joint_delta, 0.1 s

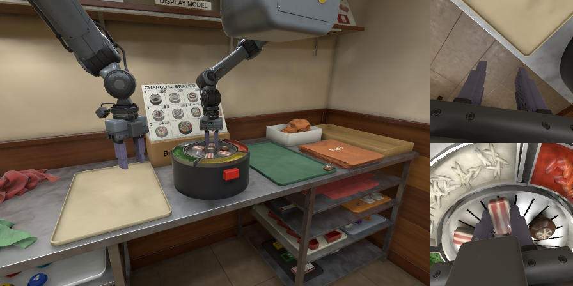R joints 68 4 -118 90 -61 -21 -145, 321 6 140, 0 0 -100, -64 -77 0, 28. L joints 68 97 -124 133 -41 -32 -51, 150 400 218, 0 0 -100, 31 -95 0, 44. Torso joints 738. Base. Camera -453 550 448, 77 -56 -30, -59 -81 -1

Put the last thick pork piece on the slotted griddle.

R500500500500500500500510 B500500500
